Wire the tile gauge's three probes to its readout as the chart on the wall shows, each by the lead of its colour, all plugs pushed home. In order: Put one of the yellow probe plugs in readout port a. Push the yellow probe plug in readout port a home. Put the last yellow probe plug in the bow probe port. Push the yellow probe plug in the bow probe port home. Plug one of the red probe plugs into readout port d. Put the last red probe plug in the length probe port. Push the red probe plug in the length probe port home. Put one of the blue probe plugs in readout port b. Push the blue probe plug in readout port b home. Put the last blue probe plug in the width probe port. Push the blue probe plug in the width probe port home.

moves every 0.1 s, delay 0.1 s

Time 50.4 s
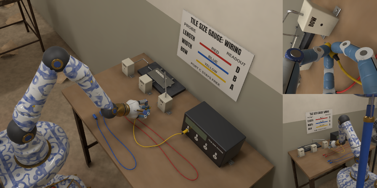C547 R509772480568554550455584469007t500491644i512504646m488505646e421669452

R522513511
R512508508
hold
R501499501
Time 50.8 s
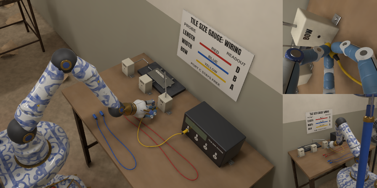C547 R516777483570554547455584470007t500492644i512504646m488505646e426676457

hold
hold
R502499501
R504499503500501500500t500501500
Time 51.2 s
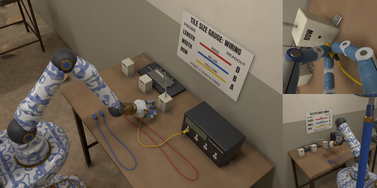C547 R516776484570554547455584470007t500492644i512504646m488505646e426676457

R505499504
R505498505
R505498505
R505499504
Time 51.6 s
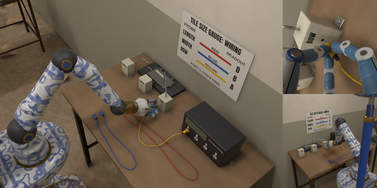C547 R519776485570554547455584471007t500492644i512504646m488505646e426676458

R504500503i489499495
R504500502
R503500502
R503499502
